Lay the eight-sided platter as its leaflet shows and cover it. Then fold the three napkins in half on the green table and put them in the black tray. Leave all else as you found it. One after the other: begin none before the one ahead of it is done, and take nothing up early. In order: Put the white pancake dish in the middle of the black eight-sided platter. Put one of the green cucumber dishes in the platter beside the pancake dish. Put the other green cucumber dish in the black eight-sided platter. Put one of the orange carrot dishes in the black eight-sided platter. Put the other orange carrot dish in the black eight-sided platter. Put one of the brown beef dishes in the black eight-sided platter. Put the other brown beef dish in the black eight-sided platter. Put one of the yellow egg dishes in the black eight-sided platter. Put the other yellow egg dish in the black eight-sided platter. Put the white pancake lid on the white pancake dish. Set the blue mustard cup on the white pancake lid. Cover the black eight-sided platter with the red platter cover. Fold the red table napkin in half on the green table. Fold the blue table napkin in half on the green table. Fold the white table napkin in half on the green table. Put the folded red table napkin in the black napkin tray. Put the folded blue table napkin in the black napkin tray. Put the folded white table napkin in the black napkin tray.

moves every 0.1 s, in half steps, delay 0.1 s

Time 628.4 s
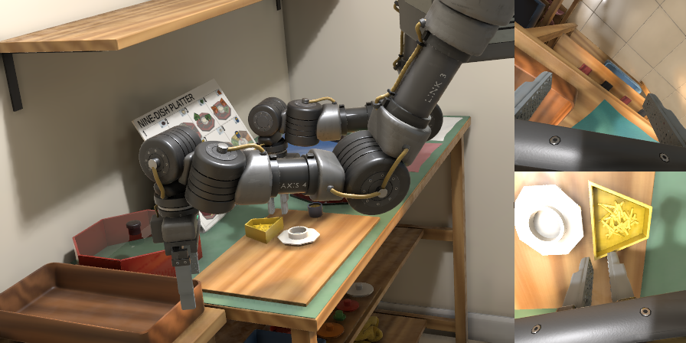C518 R494657662500600500404500530019e571607659 L462633529500600500504500400110e534594535

R489502469500518500500
R493502481498510500500
hold
hold
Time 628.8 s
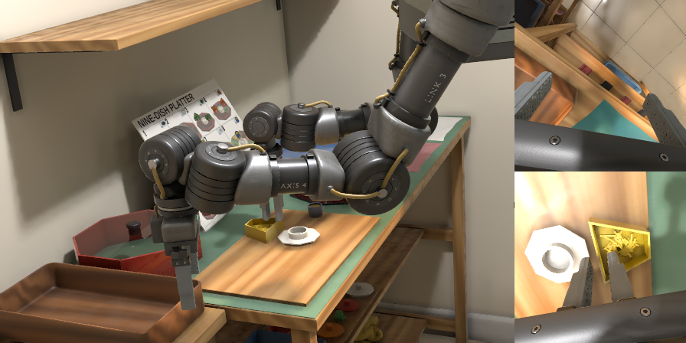C518 R492657655500600500410499543019e568607659 L462633529500600500504500400110e534594535

R500500500500500500500
hold
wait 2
R502502502
R502506502
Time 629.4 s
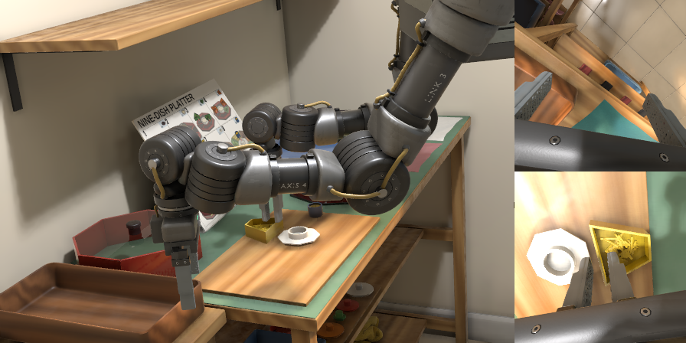C518 R492657654500600500410500543019e568607659 L462633529500600500504500400110e534594535

R502510502500502500500
R502512500
R502512500
R502512500
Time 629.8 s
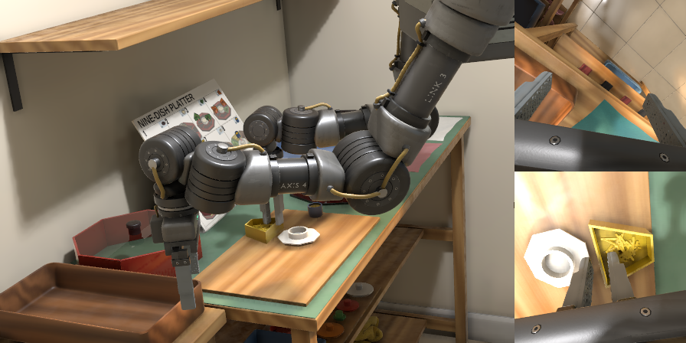C518 R492659654500600500410500544019e568607658 L462633529500600500504500400110e534594535

R500512500
R500510500
R500508500
hold
